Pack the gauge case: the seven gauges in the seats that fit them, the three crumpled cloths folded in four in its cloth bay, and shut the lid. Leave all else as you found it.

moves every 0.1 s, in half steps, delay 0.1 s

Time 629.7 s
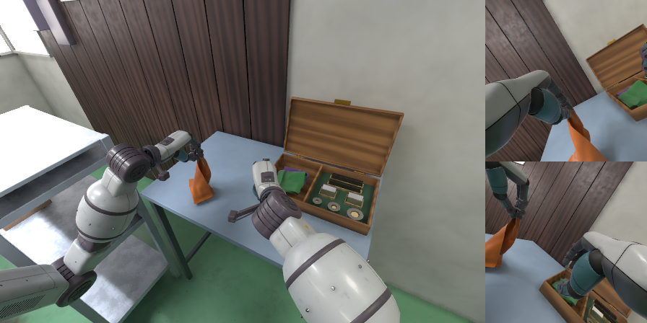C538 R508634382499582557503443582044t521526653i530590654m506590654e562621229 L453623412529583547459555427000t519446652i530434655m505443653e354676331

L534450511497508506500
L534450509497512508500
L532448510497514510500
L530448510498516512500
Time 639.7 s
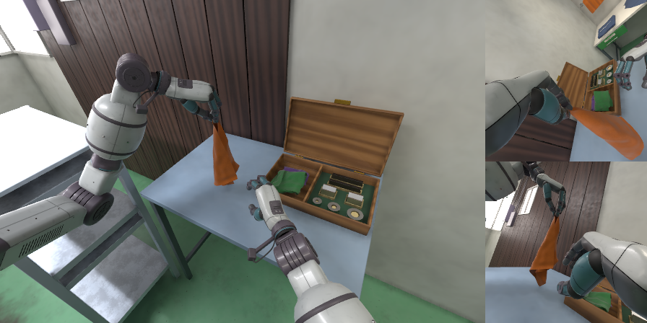C538 R500644376462558572510425566044t521526653i530590654m506590654e551644212 L471589416524589538403526500000t519445652i530434655m505443653e368633371

R496506499497510521500 L502500500505512505500
R496504499497510521500 L500498500505512505500
R496504499497512521500 L500498500503512506500
R496506501497512521500 L500500500503512506500
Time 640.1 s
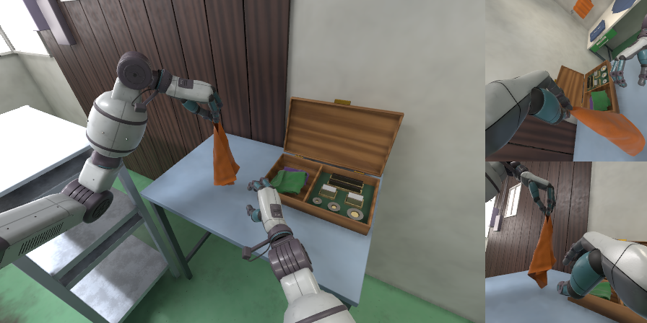C538 R499645376458554573526430567044t521526653i530590654m506590654e541656210 L472589416524589539403523509000t519445652i530434655m505443653e368631372

R496504501497510521500 L500500502505512505500
R496504499497510521500 L502500502505512505500
R496504499497510521500 L502500500505512505500
R496506499497512521500 L502498498503512504500
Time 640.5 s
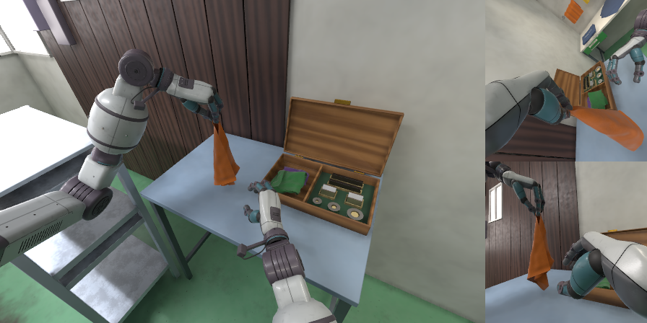C538 R498645376456550574539436566044t521526653i530590654m506590654e534663210 L472589416524589540403519517000t519445652i530434655m505443653e368630373

R496504499497512521500 L500500500503512504500
R494506499497510521500 L500500500505512505500
R496504499497510521500e448538503 L500500500505512505500
R496504499495510521500 L502500500505512505500
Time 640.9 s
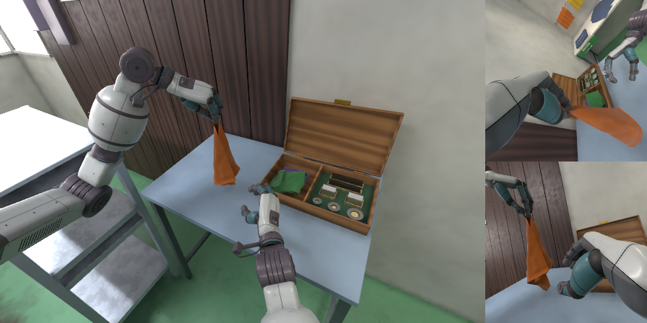C538 R497646376454545577554446564044t521526653i530590654m506590654e519675210 L472589416525588540405515527000t519445652i530434655m505443653e368627375

R496504499495512521500 L502500500503512506500
R496502501497512521500 L500496502505512505500
R494506499497510521500 L500498500505512505500
R494506499497510521500 L500500500505512505500
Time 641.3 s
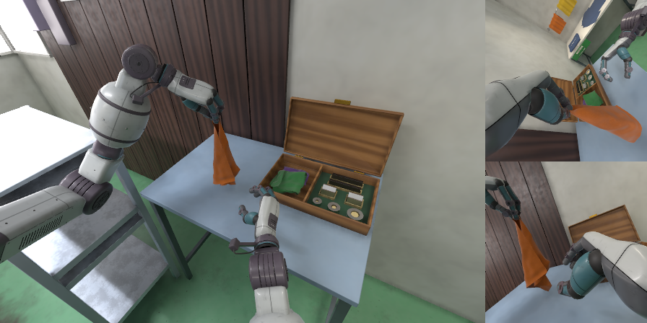C538 R496647376453540579566457561044t521526653i530590654m506590654e507682211 L472589416525588541407510535000t519445652i530434655m505443653e369625376

R496504499497510521500 L502502500503512506500
R496506499495510521500 L502502500503512506500
R496504499495512521500 L502500500505512503500
R494504499497512519500 L502498500505512503500
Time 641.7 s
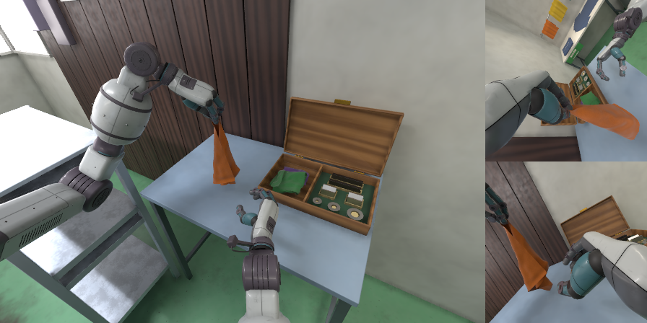C538 R496647375453535581576470557044t521526653i530590654m506590654e494688213 L473589416525587541410506543000t519445652i530434655m505443653e370623376

R494504499497510519500 L500498500505512505500
R496504499497510521500 L500498500505510505500
R496504499495510521500e455510510 L502500500505510505500
R494506499495510521500e473506506 L502500500503512506500
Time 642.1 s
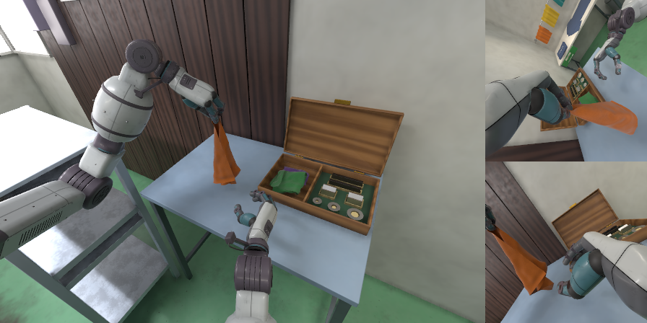C538 R495648375454531583584483552044t521526653i530590654m506590654e482691215 L473589416526587542413501550000t519445652i530434655m505443653e370621377

R496502501497512521500e486502504 L502498500503512506500
R496506499497510521500e490502501 L502502500503512506500
R496502499496508517500e494502503 L500500500505510503500
R498502498498506512500e496500503 L500500500503508504500
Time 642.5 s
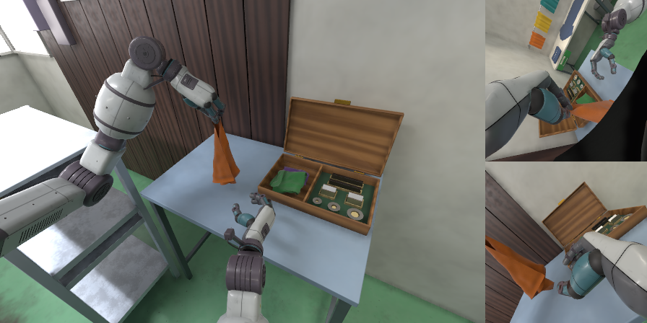C538 R494649375456526586589497546044t521526653i530590654m506590654e480692215 L473589416526587542418497557000t519445652i530434655m505443653e371619378

R498502500499504506500
hold
hold
hold
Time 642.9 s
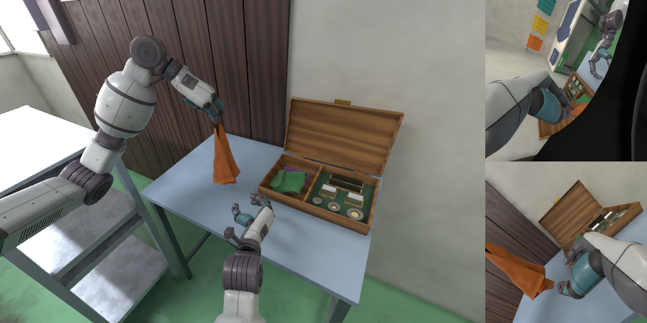C538 R494649375457525587589499545044t521526653i530590654m506590654e479692216 L473589416526587542419496558000t519445652i530434655m505443653e372618378

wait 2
R505500503500496500500 L500498500502502500500
R509500509500490500500 L500500500502504502500
R516500516500486500500 L500500500502506502500
R519500520500482500500 L502500500503508504500
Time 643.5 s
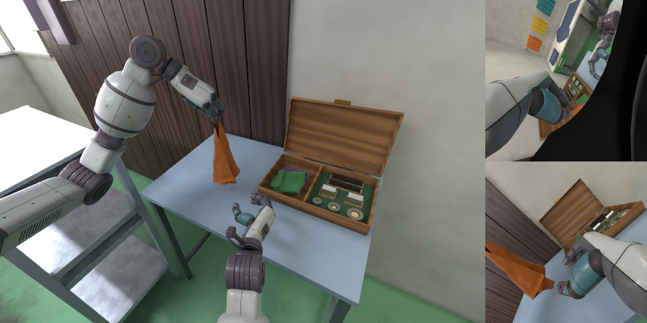C538 R495649376453525585587499549044t521526653i530590654m506590654e487690216 L473589416526587542420495560000t519445652i530434655m505443653e372618378

R521500521500480500500 L500500500503508504500
R523500521500478500500 L500500500503508504500
R523500519500478502500 L500502500503508506500
R521498519500480502500 L500500500503508506500
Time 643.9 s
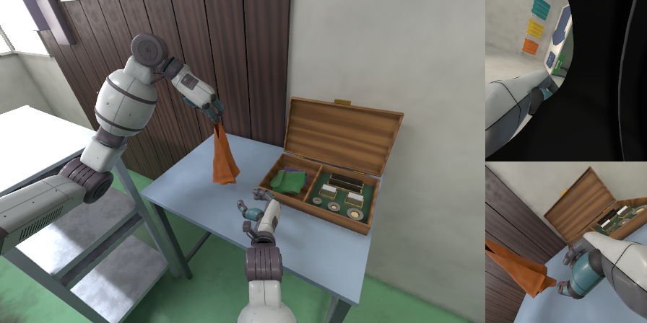C538 R498649380443525578581499559044t521526653i530590654m506590654e502684217 L473589416527586542423493564000t519445652i530434655m505443653e372617379

R521498521500480502500e600440506 L500500500503508504500
R519500524500478500500e602434510 L500500500503508504500
R519500524502478500500e597430513 L500498500505510503500
R515502524500480502500e587430518 L502500500503510504500e493484507
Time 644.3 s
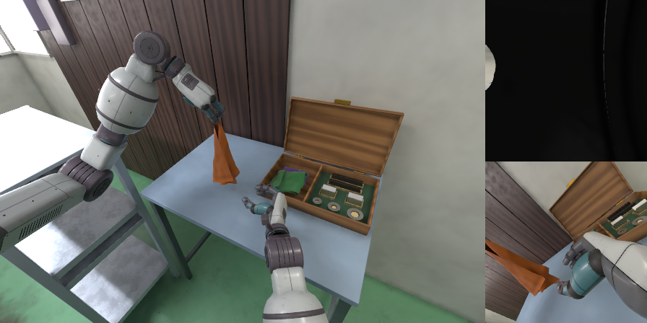C538 R501649384432525569571499570044t521526653i530590654m506590654e522673218 L473589416527586543427489568000t519445652i530434655m505443653e373615379

R514498526500480502500e582426525 L500498500503508504500e485478508
R510498527500480500500 L498500500503508506500e485478508
R508500529500480500500 L498502498503508504500
R508502531500480502500 L500500500503508504500
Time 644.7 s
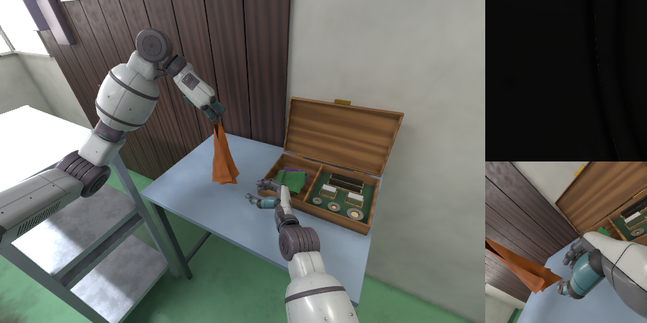C538 R503649390422524557559499581044t521526653i530590654m506590654e541656225 L473589416527586543433484572000t519445652i530434655m505443653e371611381

R509502533500480502500 L500500500503508504500e497484505
R504500532500478502500 L502500500503510504500e489478508
R502500532502478502500 L500500500503510504500
R502500532502480502500 L498500500505508503500e489480508
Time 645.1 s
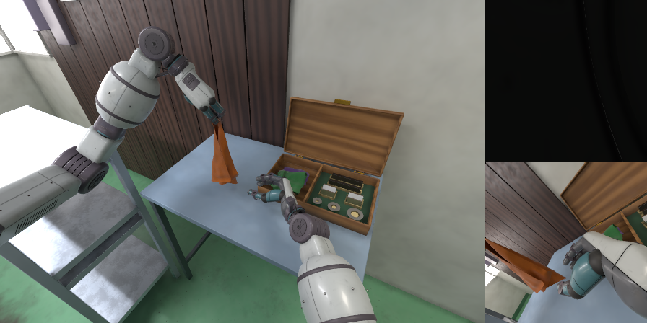C538 R504649396413522545546500589044t521526653i530590654m506590654e541653235 L473589416527586543438481576000t519445652i530434655m505443653e370607382

R504498526500484500500 L500498500503506504500
R502498518500490500500 L500498500502504502500
R501500510500494500500 L500500500500504500500
hold
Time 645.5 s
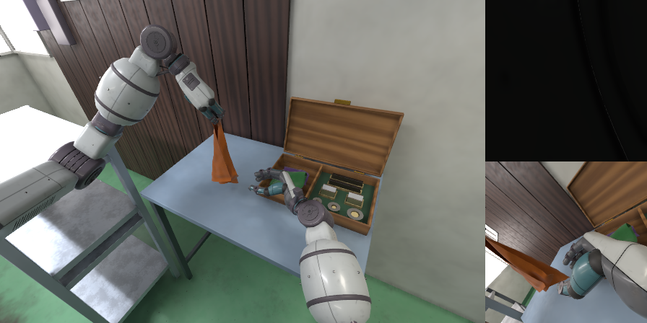C538 R504648400409521536537499593044t521526653i530590654m506590654e538654242 L473589416527586544441479578000t519445652i530434655m505443653e369605383

hold
hold
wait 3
R496498503t500502500i500499500m500498500
R491496505500496502500t500506500i500495500m500495500
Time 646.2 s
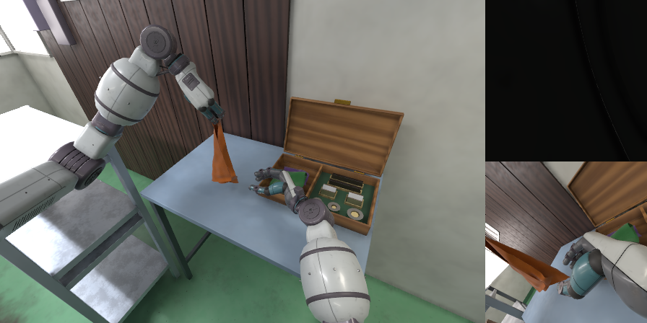C538 R504649400409521535536500593044t521526653i530590654m506590654e538654243 L473589416528586543441479578000t519445652i530434655m505443653e369605383

R483494508500492502500
R479492511500490502500i500495500m500495500 L500500500
R480490513502492502500i500499500m500499500
R480492513502492502500t501509498i500494499m500497499e493494525
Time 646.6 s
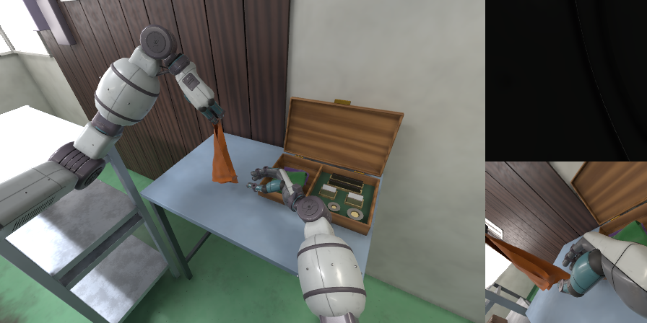C538 R501647402407520531531500595032t522532653i530585655m506585654e536654248 L473589416528586543441479578000t519445652i530434655m505443653e369605383

R480492513500490502500t500499500i499500500m500499500e493492525
R482490513500490502500t500505499i500496499m500497499
R483494510500492502500t499497501i500501501m500500501
R487494508500494502500
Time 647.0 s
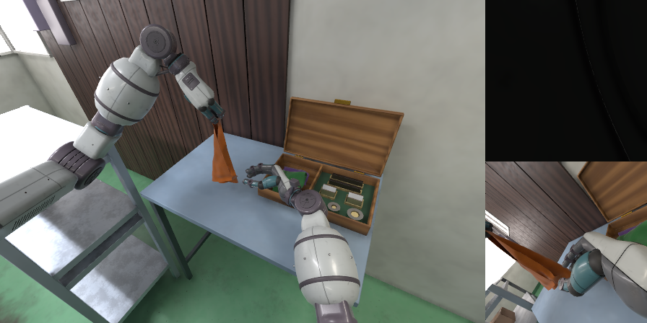C538 R496645404405518525525499597026t522535652i530582654m506582654e534653253 L473589416528586543441479578000t519445652i530434655m505443653e369605383

R495498505
hold
Rt500499500
hold
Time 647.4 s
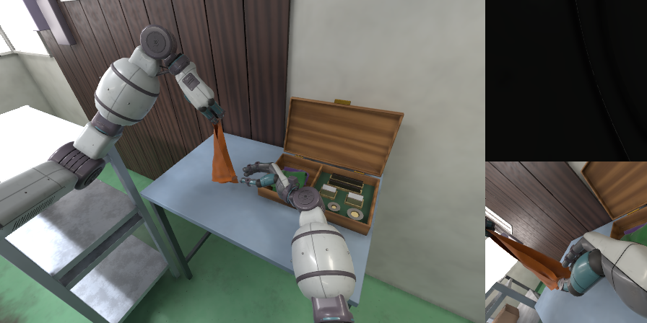C538 R495645405404518523523499597030t521533653i530583655m506583655e533653254 L473589416528586543441479578000t519445652i530434655m505443653e369605383

hold
R496500501
R492500501
R484502504
R480504505
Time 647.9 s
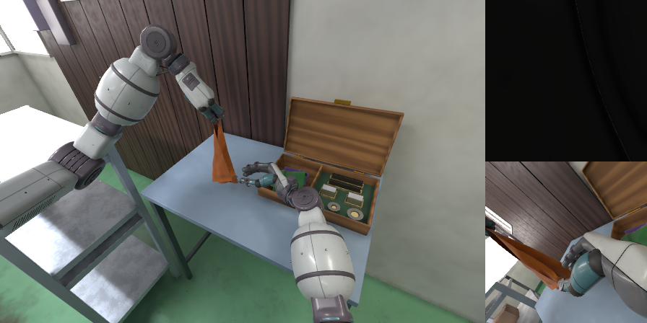C538 R494645405404518523523499597030t521533653i530583655m506583655e533653254 L473589416528586543441479578000t519445652i530434655m505443653e369605383

R478504505
R480504505
R480504505
R480504505
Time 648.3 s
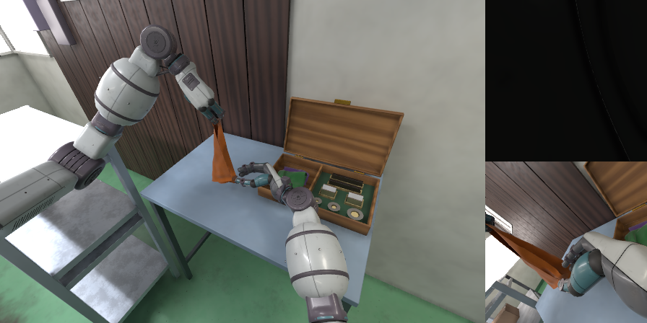C538 R489646406404518523523499597030t521533653i530583655m506583655e532654255 L473589416528586543441479578000t519445652i530434655m505443653e369605383

R480504505
R482504504
R484502504
R488500504
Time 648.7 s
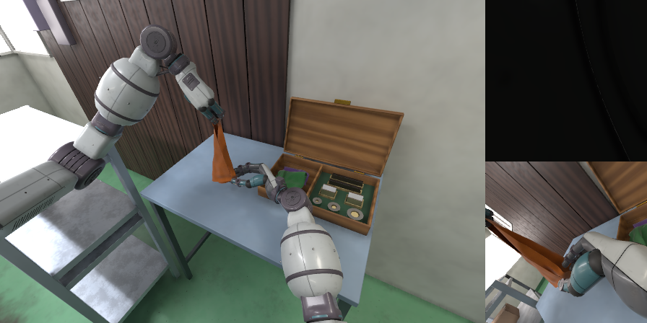C538 R486647407404518523523499597030t521533653i530583655m506583655e530655256 L473589416528586543441479578000t519445652i530434655m505443653e369605383

hold
hold
hold
R500502502t500503500i500495500m500496500
R498502502t500505500i500493500m500494500
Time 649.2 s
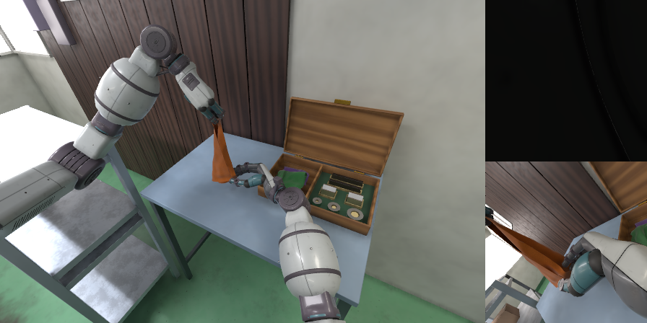C538 R485647407404518523523499597030t521533653i530583655m506583655e530655256 L473589416528586543441479578000t519445652i530434655m505443653e369605383

R497504505i500493499m500494499
R497504505t500504500i500493499m500494499
R499504504t500504500i500494500m500494500
R501502504t500504500
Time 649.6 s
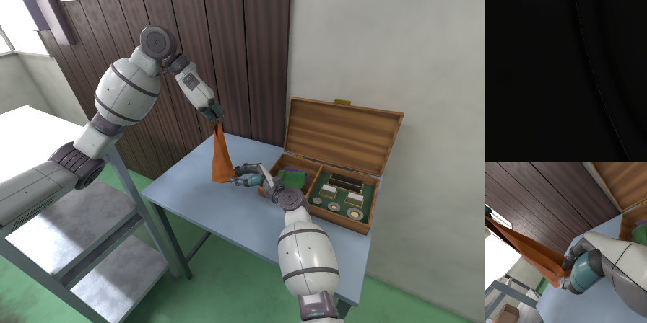C538 R484648408404518523523499597014t521539653i530573654m506575654e529656257 L473589416528586543441479578000t519445652i530434655m505443653e369605383

R500502502t500504500i500495500m500495500
Rt500504500i500494500m500495500
Rt500504500i500494500m500495500
Rt500504500i500494500m500495500
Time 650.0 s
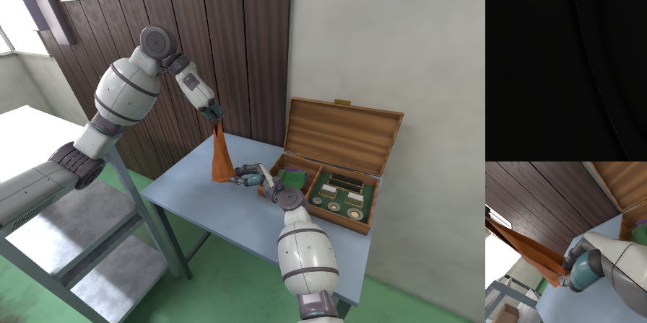C538 R484648409404518523523499597005t522543653i530568655m506569655e529656257 L473589416528586543441479578000t519445652i530434655m505443653e369605383

Rt500505500i500494499m500494500
Rt500505500m500494500
Rt500506500m500495500
Rt500503499i500497499m500499499
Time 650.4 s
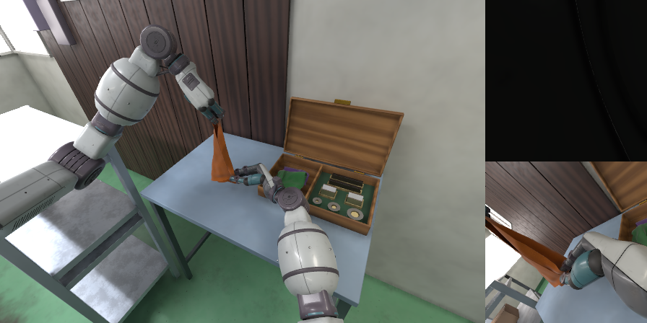C538 R484648409404518523523499597000t521546654i530565655m506562655e529656257 L473589416528586543441479578000t519445652i530434655m505443653e369605383

Rt501515495i499487496m500495498
Rt503528489i498479491m501491495
Rt505538483i498473488m501488494
hold
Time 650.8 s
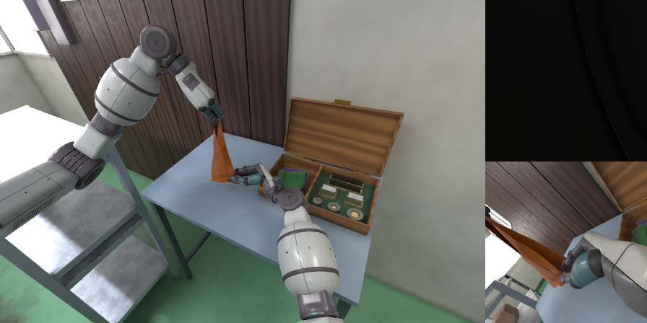C538 R484648409404518523523499597000t522548653i535562655m506559654e529656257 L473589416528586543441479578000t519445652i530434655m505443653e369605383

Ri493477489
Ri496476489
hold
Rt506535484
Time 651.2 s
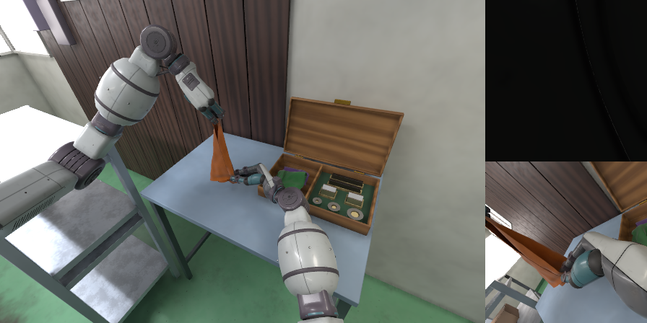C538 R484648409404518523523499597000t520549653i531561654m504558653e529656257 L473589416528586543441479578000t519445652i530434655m505443653e369605383

hold
hold
hold
R504498501499500496500 L499500496500498500500
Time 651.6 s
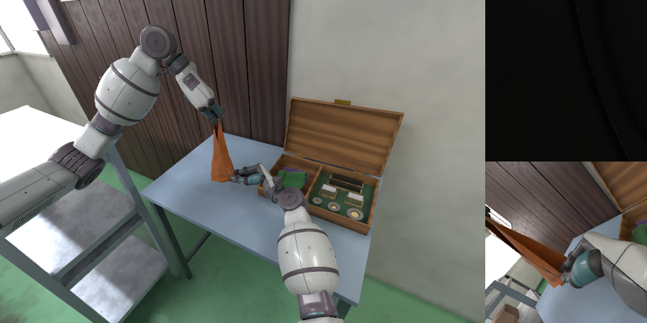C538 R484648409404518523523499597000t520549653i531561655m504558653e529656257 L473589416528586543441479578000t519445652i530434655m505443653e369605383

R506494503501498492500 L497500494498498498500
R513488504502496488500 L497500490495496495500
R515488506502496486500 L494502489493494493500
R515484506502496484500 L494504485491494493500
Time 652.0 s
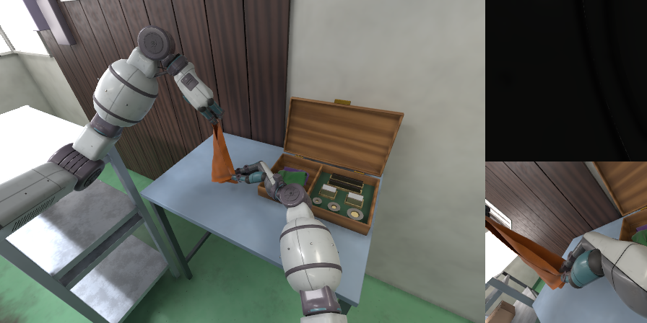C538 R486647409405523521521497598000t520549653i531561655m504558653e531654258 L473589415529586542439482577000t519445652i530434655m505443653e368606382

R515484506504496483500 L496502484491494493500
R517484506504496483500e520470513 L496500486491494493500
R519486505504494483500 L496502486491494493500
R515488504502496486500 L496502488493496493500
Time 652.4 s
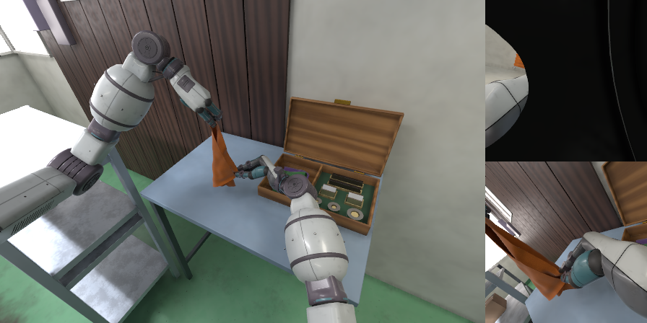C538 R490644410408534519518492598000t520549653i531561655m504558653e534648261 L471590412531587538435490575000t519445652i530434655m505443653e365610381

R509494505501498490500 L497502492495496495500
L497502496
R502496502
hold
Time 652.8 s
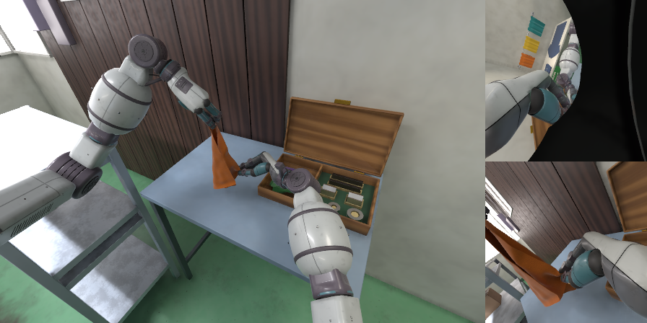C538 R491643411410539518516491598000t520549653i531561655m504558653e536645263 L471590410532587537433494574000t519445652i530434655m505443653e364613381

hold
hold
hold
hold
